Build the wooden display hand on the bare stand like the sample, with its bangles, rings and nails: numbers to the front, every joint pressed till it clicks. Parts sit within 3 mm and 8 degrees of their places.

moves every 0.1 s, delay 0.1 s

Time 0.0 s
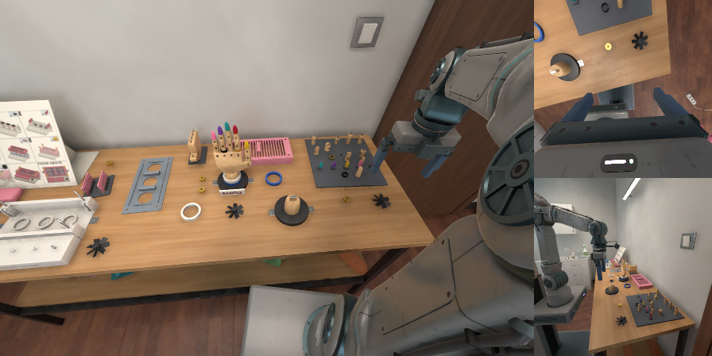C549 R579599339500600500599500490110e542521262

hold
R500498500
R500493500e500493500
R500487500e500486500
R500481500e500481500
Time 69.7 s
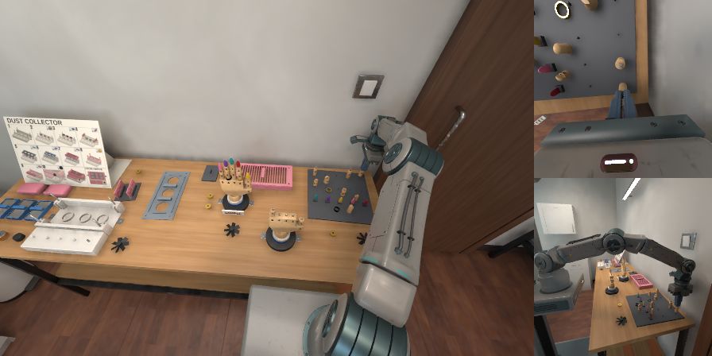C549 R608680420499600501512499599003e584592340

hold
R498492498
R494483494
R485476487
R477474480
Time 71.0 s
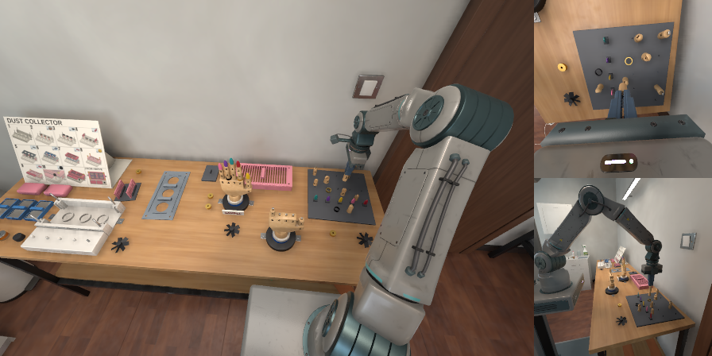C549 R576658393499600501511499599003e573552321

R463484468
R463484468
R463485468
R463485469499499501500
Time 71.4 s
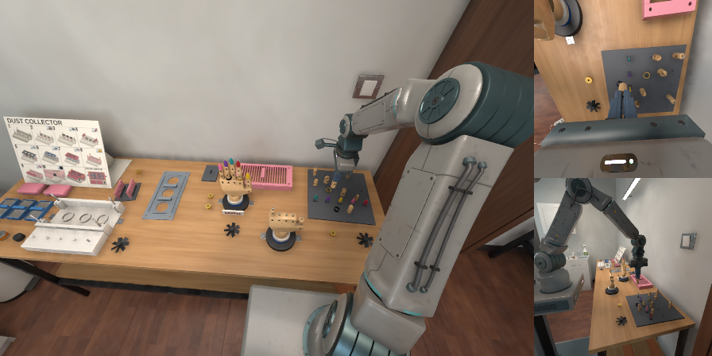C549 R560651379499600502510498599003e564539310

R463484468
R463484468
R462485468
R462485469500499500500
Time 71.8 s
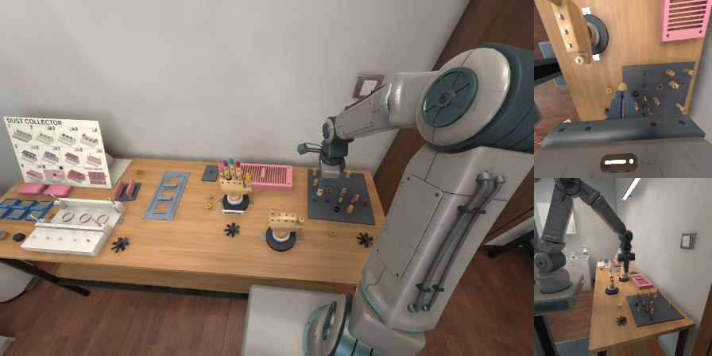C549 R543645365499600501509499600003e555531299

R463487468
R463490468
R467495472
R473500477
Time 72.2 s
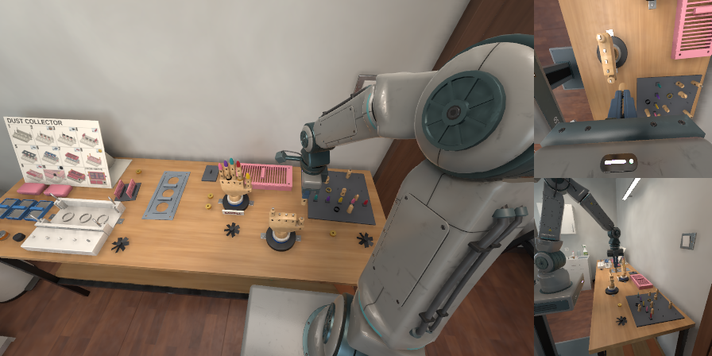C549 R527640351499600502509498600003e546525286

R483506485499499500500
R491509493
R497507498
R500503499500500501500
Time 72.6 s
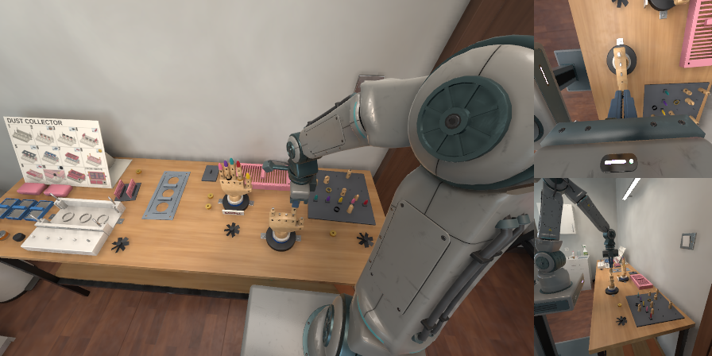C549 R520642346499600501508499600003e543524283

hold
hold
hold
R500505501
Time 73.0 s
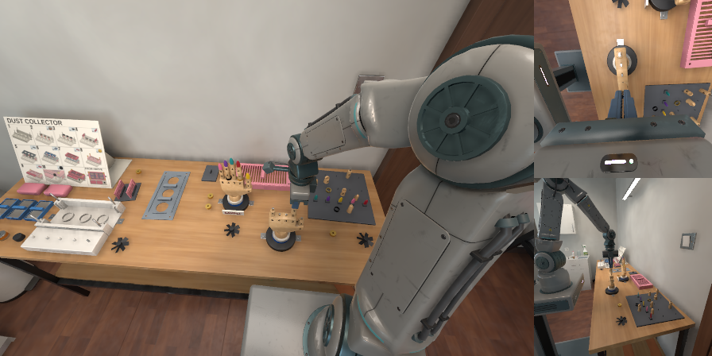C549 R520642345498600501508499600003e543524284

R500510500
R500510500
R500507500
R500504500
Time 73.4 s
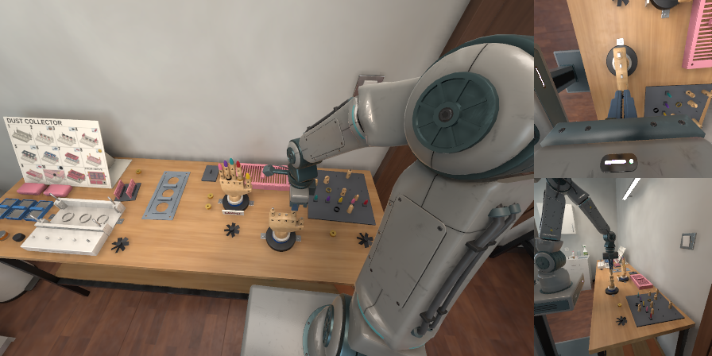C549 R520646346498600501508499600003e544525287

hold
hold
hold
R500504500
R500509500
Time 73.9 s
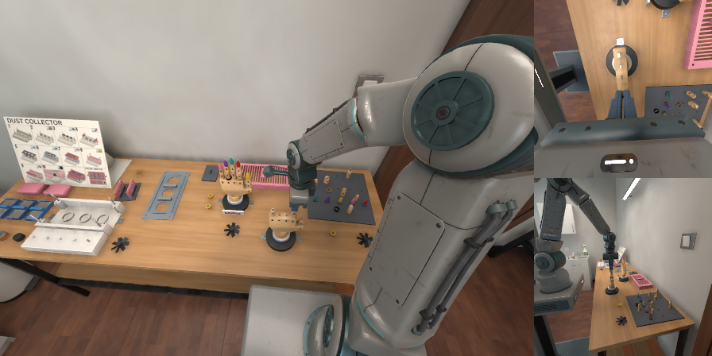C549 R520647346498600501508499600003e544525288

R500511500
R500514500
R500515500
R500514500500500500500
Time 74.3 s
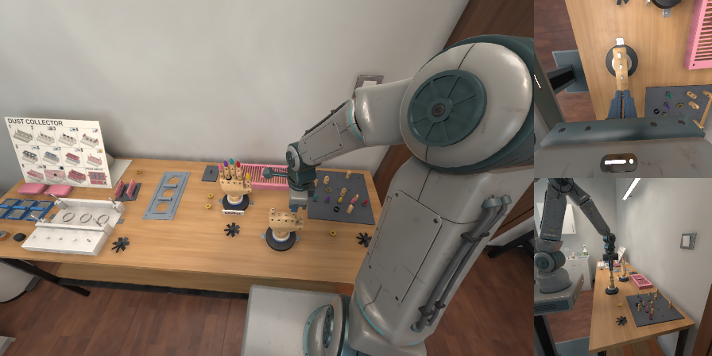C548 R520648346499600501508499600003e544526290

hold
hold
R500506500
R500500500
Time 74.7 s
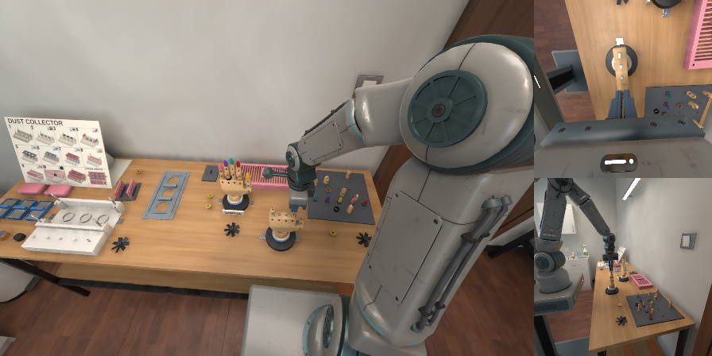C548 R520648346499600501508499600003e544526290

R500498500
hold
hold
R500498500500500500515
hold
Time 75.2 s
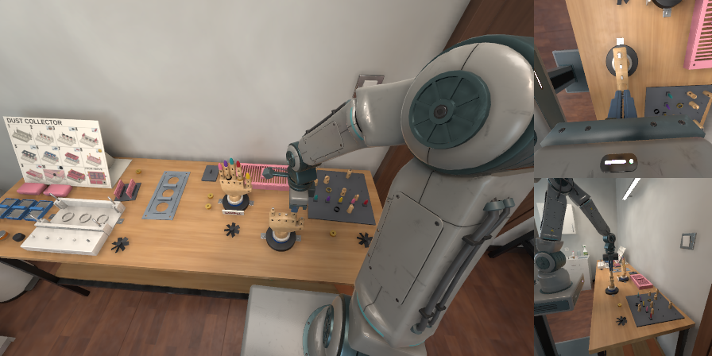C549 R520648345499600501507499600003e544526288

hold
hold
R501497502
R503490506
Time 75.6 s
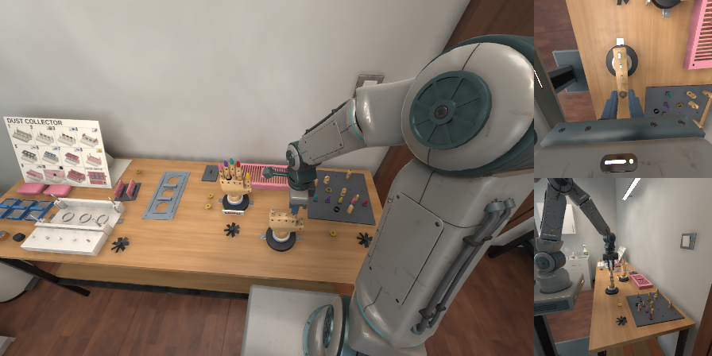C549 R520647346499600501507499600018e544525288

R507488515500501501500
R512493528500501502500
R517502538500501502500
R519510542500501503500
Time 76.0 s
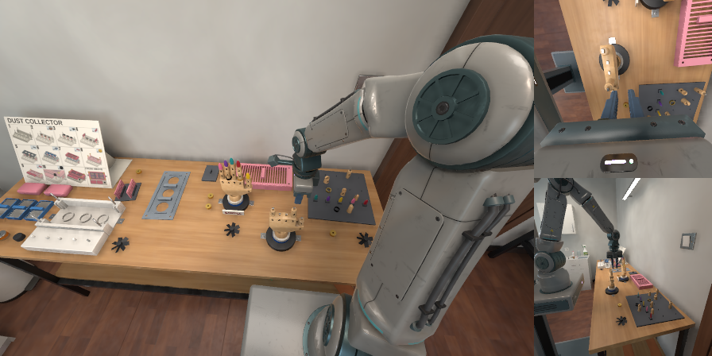C549 R524644355497600501508499600018e546526290

R519515543501501503500
R519517543501501503500
R520517543501501503500
R519517543501501503500
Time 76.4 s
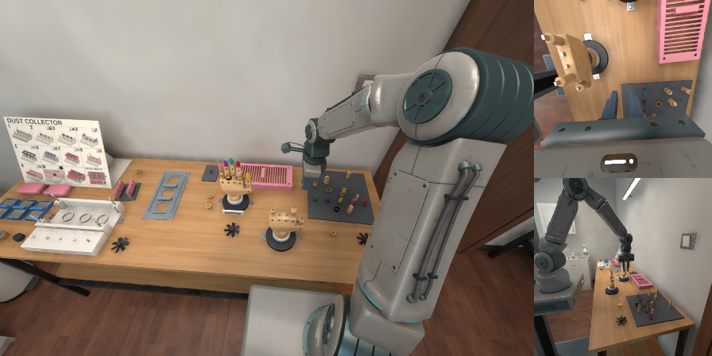C549 R533650373492600501510499599018e554534305

R519517542
R519518542500501502500
R518518543501501503500
R519517543501501503500
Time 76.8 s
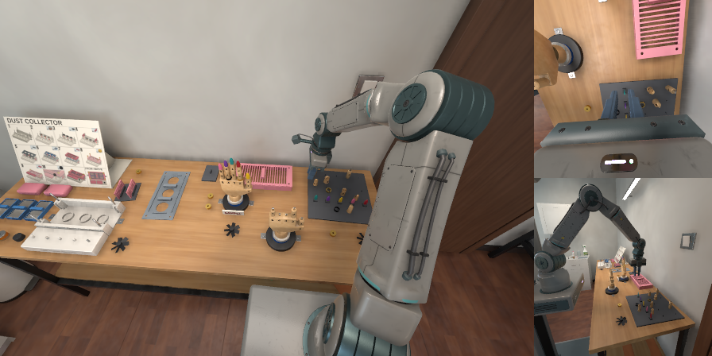C549 R541658392488599501511500599018e561545320

R519517542501501503500
R519518542501501503500
R519519542501501503500
R518521541501501503500
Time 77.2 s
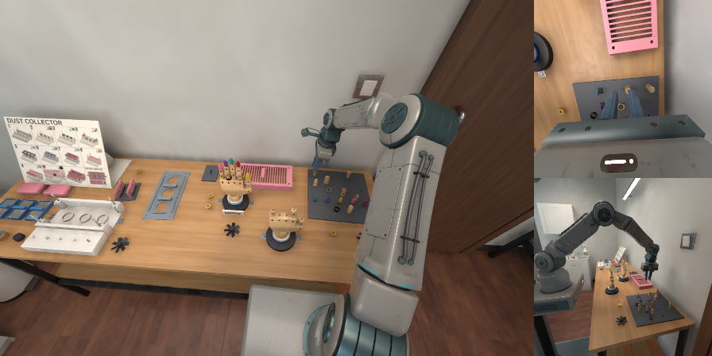C549 R549665411484599502513500599018e567561332

R515523537501501503500
R512524529501501502500
R507521519501501501500
R503516510501500501500
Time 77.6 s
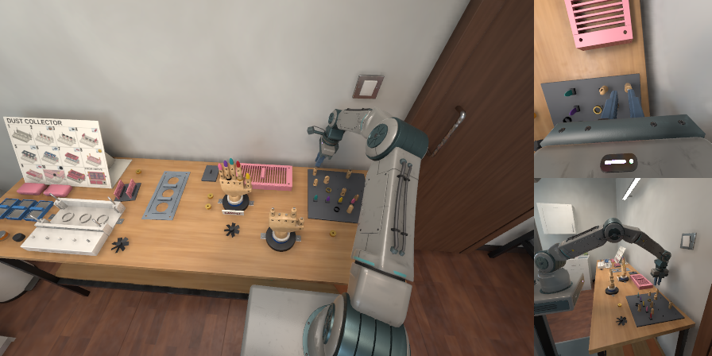C549 R556675425480598503514500599018e570580342

R501510505501500501500
R501504502
hold
hold
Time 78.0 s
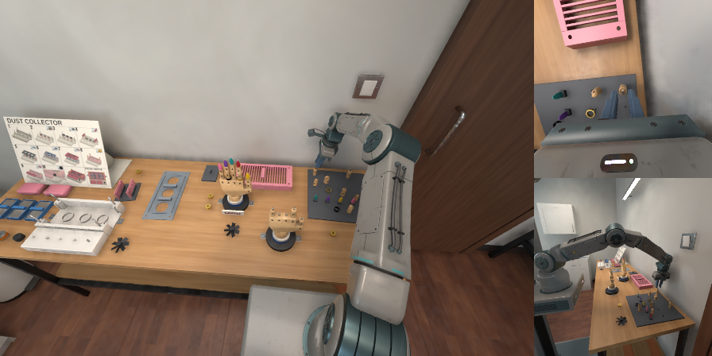C549 R556679427479598504514499599018e570585344

hold
hold
R499502499502504510500
R499504500503508518500
R502507500502506513500
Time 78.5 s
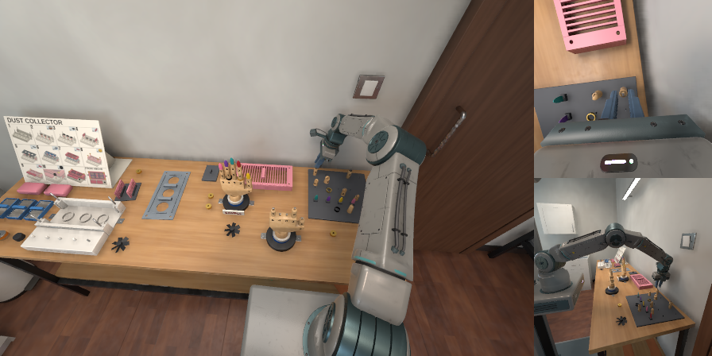C549 R556680427470595506519499598018e573586344

R501509500501502505500
R498508500
R500506500
hold
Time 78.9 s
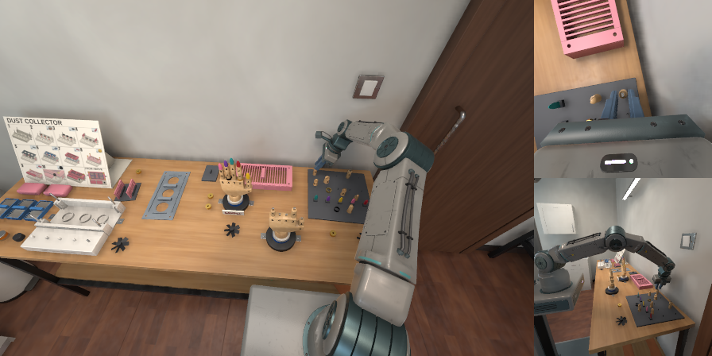C549 R556683427463592509522499598018e578590342

hold
hold
hold
R500500500500500500482
hold
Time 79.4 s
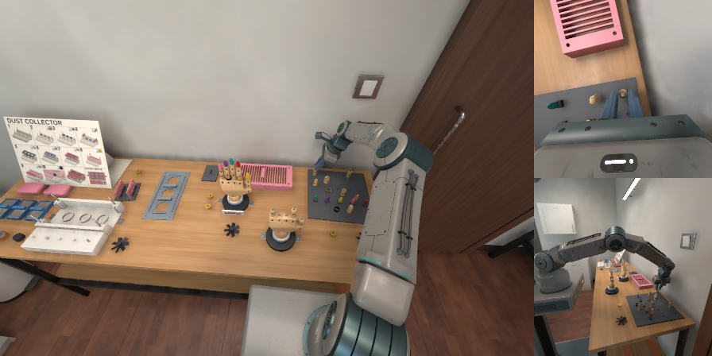C549 R556683427463592509522499598018e578590343

hold
hold
R500497500
R500493500
R500489500
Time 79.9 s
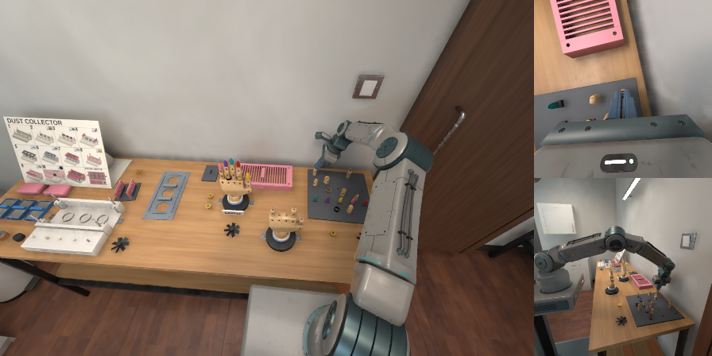C549 R556683427463592509522499598003e578590342

R500488500
R500491500
R500496499
hold
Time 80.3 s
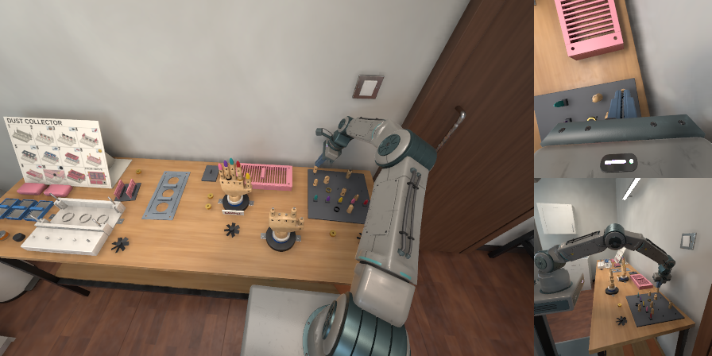C549 R556678427463592509522499598003e578587342

R500500500
hold
hold
R499491497
R496482493
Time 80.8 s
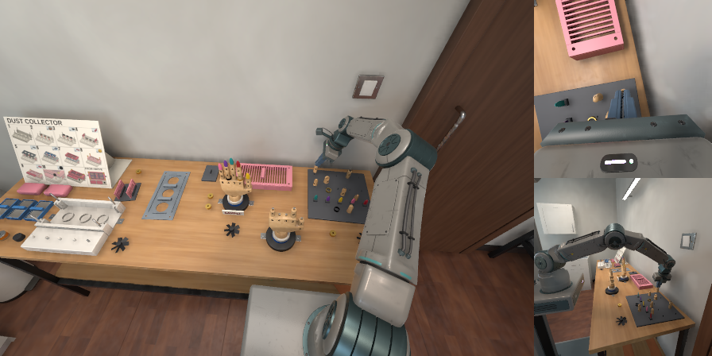C549 R556678427463592509522500598003e578587342

R491474484500499500500
R485472474500498500500
R481473466
R478475461500498500500
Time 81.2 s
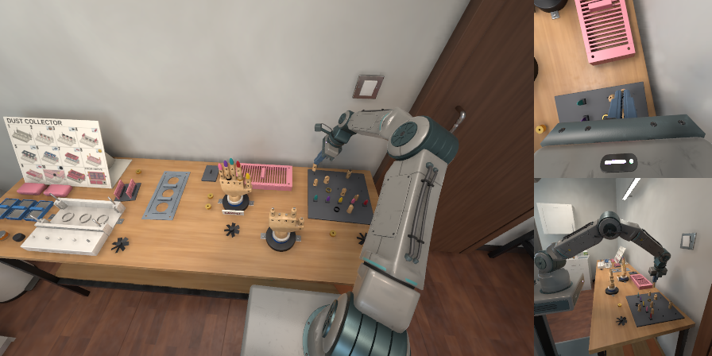C549 R551667418463592509520499598003e579575336

R476477459499498500500
R475479458499498500500
R475481458499498500500
R476481458500497500500
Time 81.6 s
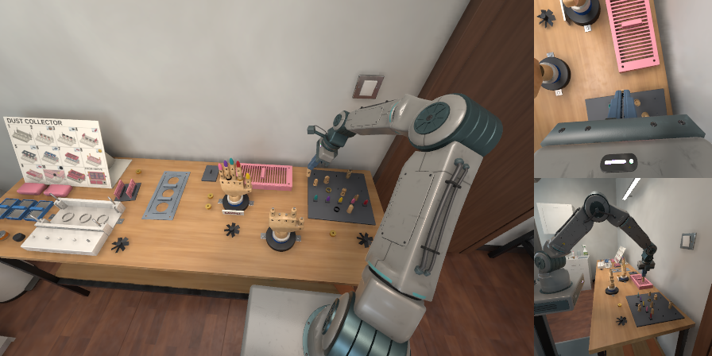C549 R541658400463593508518499598003e577557325

R476480458
R475480457499498501500
R475481458499498500500
R476481458499498500500
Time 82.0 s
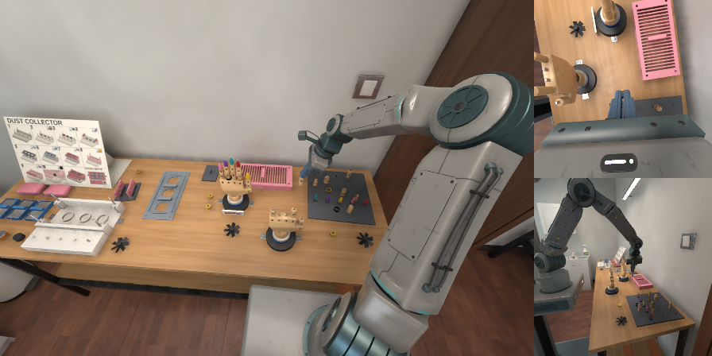C549 R530649382463593507515499599003e572544312

R476480458500498500500
R475481458500497500500
R474483458
R475485458499498501500
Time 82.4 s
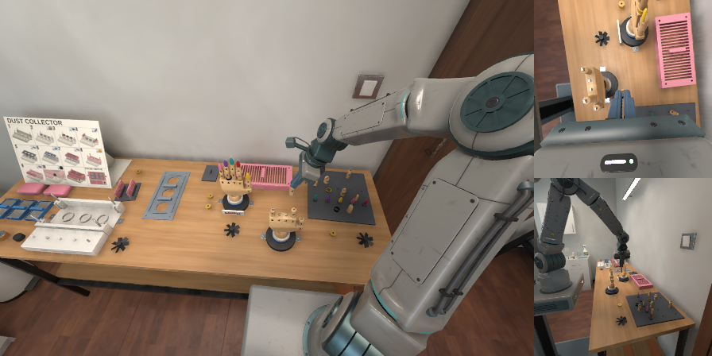C549 R519641363463593506512498599003e565532297

R478491462499498501500
R482498469500498500500
R489505480500498500500
R494509490
